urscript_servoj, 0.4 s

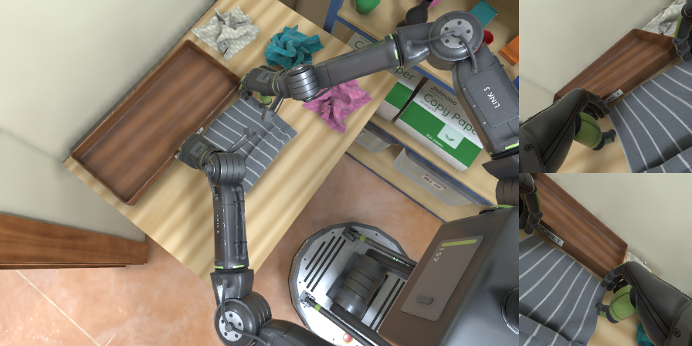R joints 98 33 -118 83 -119 44 -110, 636 -172 50, 5 4 -100, 100 0 5, 32, tips 15 24 124, 21 70 125, 4 70 125, -12 71 122, -28 73 109. L joints 67 13 -66 70 34 -70 50, 648 31 49, 5 -3 -100, -100 7 -5, 31, tips 15 -24 124, 21 -70 125, 4 -70 126, -13 -71 122, -27 -73 110. Torso joints 380. Base. Camera 375 176 933, 14 -21 -97, -81 -59 1
servoj([1.7160, 0.5708, -2.0630, 1.4410, -2.0826, 0.7599, -1.9121]) # right
rq_move(171) # right
set_thumb([0.015, 0.024, 0.124]) # right
set_index([0.021, 0.070, 0.125]) # right
set_middle([0.004, 0.070, 0.125]) # right
set_ring([-0.012, 0.071, 0.122]) # right
set_little([-0.028, 0.073, 0.109]) # right
servoj([1.1781, 0.2252, -1.1537, 1.2178, 0.6007, -1.2205, 0.8683]) # left
rq_move(172) # left
set_thumb([0.015, -0.024, 0.124]) # left
set_index([0.021, -0.070, 0.125]) # left
set_middle([0.004, -0.070, 0.126]) # left
set_ring([-0.013, -0.071, 0.122]) # left
set_little([-0.027, -0.073, 0.110]) # left
set_torso([0.380])
set_base([0.000, 0.000, 0.0000])

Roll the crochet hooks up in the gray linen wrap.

servoj([1.6836, 0.5577, -2.0602, 1.3898, -2.0849, 0.7221, -1.9242]) # right
rq_move(170) # right
set_thumb([0.015, 0.024, 0.125]) # right
set_little([-0.028, 0.072, 0.109]) # right
servoj([1.1765, 0.1860, -1.1557, 1.1419, 0.5856, -1.1827, 0.8687]) # left
rq_move(171) # left
set_ring([-0.013, -0.070, 0.122]) # left
set_base([0.000, 0.000, 0.0002])
